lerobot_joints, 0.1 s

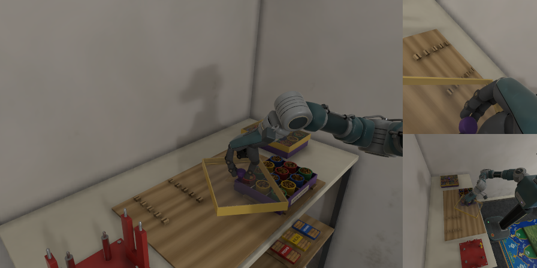R joints 56 43 -54 121 44 -87 48, 524 -85 986, 0 1 -100, 97 25 1, 18, tips 15 29 124, 23 61 125, 6 63 125, -10 42 56, -22 42 51. Torso joints 708. Base. Camera 138 457 1412, 64 -64 -43, -70 -71 2
{"j1.pos": 55.6, "j2.pos": 43.2, "j3.pos": -54.3, "j4.pos": 121.3, "j5.pos": 44.1, "j6.pos": -86.7, "j7.pos": 48.0, "grip.pos": 19, "thumb_x.pos": 15.2, "thumb_y.pos": 29.0, "thumb_z.pos": 123.9, "index_x.pos": 23.4, "index_y.pos": 61.4, "index_z.pos": 125.4, "middle_x.pos": 5.9, "middle_y.pos": 62.6, "middle_z.pos": 125.0, "ring_x.pos": -10.0, "ring_y.pos": 42.2, "ring_z.pos": 56.0, "little_x.pos": -21.9, "little_y.pos": 41.7, "little_z.pos": 51.0, "t1.pos": 707.5, "forward.pos": 0.0, "left.pos": 0.0, "turn_left.pos": 0.0}

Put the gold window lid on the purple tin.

{"j1.pos": 53.5, "j2.pos": 47.3, "j3.pos": -52.2, "j4.pos": 124.0, "j5.pos": 40.0, "j6.pos": -92.9, "j7.pos": 58.8, "grip.pos": 3, "thumb_x.pos": 17.2, "thumb_y.pos": 48.1, "thumb_z.pos": 117.6, "index_x.pos": 21.8, "index_y.pos": 51.9, "index_z.pos": 121.9, "middle_x.pos": 5.5, "middle_y.pos": 53.9, "middle_z.pos": 121.8, "ring_x.pos": -10.1, "ring_y.pos": 42.4, "ring_z.pos": 55.8, "little_x.pos": -21.2, "little_y.pos": 41.0, "little_z.pos": 51.5, "t1.pos": 707.6, "forward.pos": 0.0, "left.pos": 0.2, "turn_left.pos": 0.0}
